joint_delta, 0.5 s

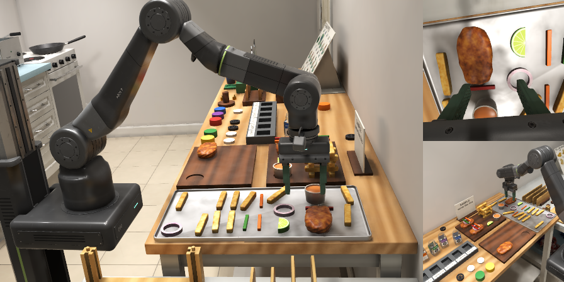R joints 5 50 60 0 70 85, 673 -116 77, 0 0 -100, -100 -1 0, 69. Torso joints 441. Base. Camera 698 -1141 580, -21 92 -34, 98 19 -9

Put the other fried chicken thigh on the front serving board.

R531562418500521474500 B500500500
